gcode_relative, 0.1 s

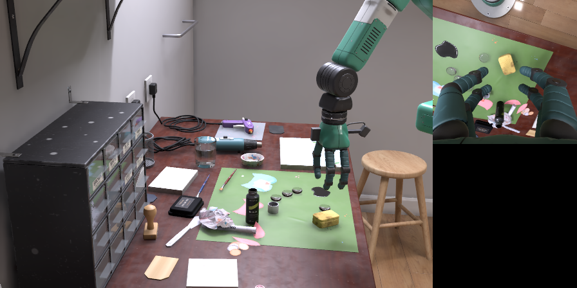R 161 504 122, 0 0 -100, -88 48 0, 54, tips 18 -36 146, 18 34 146, -18 34 146, -18 -34 146. Camera -722 1513 695, 75 -56 -35, -60 -80 0

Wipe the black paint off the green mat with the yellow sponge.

G91 G1 X1.3 Y0.6 Z-8.6 A-0.3 B-0.1 C3.9 S57.1
